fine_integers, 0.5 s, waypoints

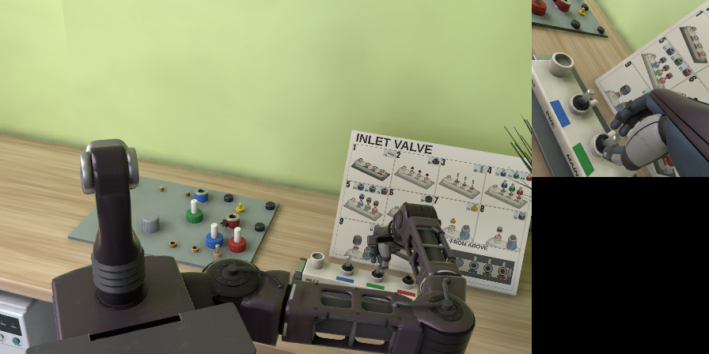R 255 -561 83, 0 0 -100, 97 -22 0, 20, tips 13 24 105, 20 57 105, 5 57 105, -9 35 51, -18 34 46. Base. Camera -581 62 877, 79 -33 -51, -36 -93 5
25492,-56116,8264,-24560,-19576,-46,2047,1266,2363,10480,2023,5669,10540,523,5672,10485,-850,3495,5110,-1840,3401,4643,0,0,0

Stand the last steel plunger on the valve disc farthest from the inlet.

27587,-53274,11432,-24477,-19685,-30,2190,1275,2270,10480,1989,5686,10590,523,5608,10574,-849,3490,5456,-1820,3408,4780,3,-42,14
